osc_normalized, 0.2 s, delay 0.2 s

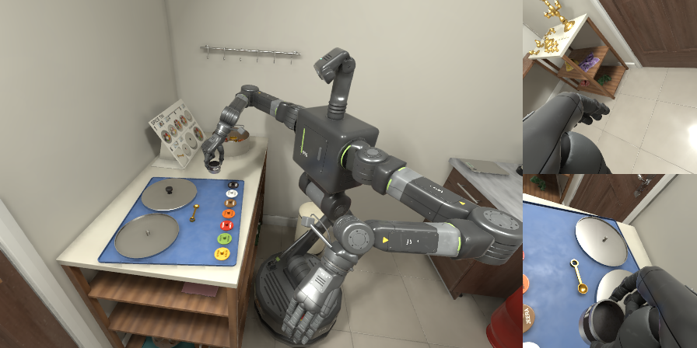R 402 -244 176, 1 1 -100, 94 33 1, 32, tips 15 15 124, 15 77 125, 6 45 62, -10 43 56, -22 42 51. L 378 452 167, 0 0 -100, -94 -34 0, 96, tips 15 12 123, 21 -106 124, 4 -106 125, -13 -107 122, -28 -104 102. Base. Camera 620 681 747, -37 -75 -55, -91 41 5

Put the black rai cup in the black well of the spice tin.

[-0.134, -0.275, -0.004, 0.009, -0.002, -0.158, 0.66, 0.000, 0.000, 0.000, 0.000, 0.000, 0.000, 0.000, 0.000, 0.000, 0.000, 0.000, 0.000, 0.000, 0.000, 0.000, -0.003, -0.002, 0.002, 0.000, 0.000, 0.000, -1.00, 0.000, 0.000, 0.000, 0.000, 0.000, 0.000, 0.000, 0.000, 0.000, 0.000, 0.000, 0.000, 0.000, 0.000, 0.000, 0.000, 0.000, 0.000]
